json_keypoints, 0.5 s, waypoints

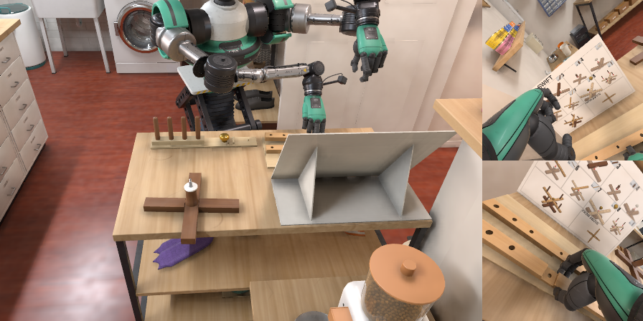R 456 166 27, 0 0 -100, 92 -39 0, 22, tips 15 31 123, 23 67 125, 6 67 124, -10 40 63, -21 39 57. L 587 174 300, -1 0 -100, -93 37 1, 32, tips 16 -15 109, 16 -80 109, 6 -44 74, -10 -40 66, -22 -39 60. Base. Camera 1340 -564 757, -71 36 -61, 43 90 3
{"right": {"points": [455.7, 166.2, 146.8, 436.5, 174.7, 26.8, 474.9, 158.3, 26.7], "thumb": [15.2, 30.6, 123.3], "index": [22.8, 67.3, 124.9], "middle": [5.5, 67.3, 124.5], "ring": [-9.7, 40.0, 62.5], "little": [-20.8, 39.4, 56.6]}, "left": {"points": [587.5, 173.6, 420.1, 562.4, 183.5, 300.3, 610.8, 164.3, 299.9], "thumb": [15.9, -14.6, 108.5], "index": [15.9, -79.6, 109.1], "middle": [6.1, -43.9, 74.0], "ring": [-10.2, -40.4, 65.6], "little": [-21.7, -39.3, 59.8]}, "base": [0.0, 0.0, 0.000]}

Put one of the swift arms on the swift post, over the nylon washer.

{"right": {"points": [456.0, 165.5, 177.1, 443.6, 171.0, 57.1, 468.5, 160.4, 57.1], "thumb": [19.3, 64.4, 107.3], "index": [21.5, 47.3, 117.9], "middle": [5.3, 48.6, 116.5], "ring": [-9.6, 40.9, 56.9], "little": [-21.1, 40.7, 52.4]}, "left": {"points": [587.2, 173.4, 420.3, 562.1, 183.4, 300.5, 610.7, 164.1, 300.1], "thumb": [15.9, -14.5, 108.6], "index": [16.1, -79.3, 109.5], "middle": [6.1, -43.9, 73.6], "ring": [-10.3, -40.3, 65.6], "little": [-21.0, -39.1, 59.0]}}
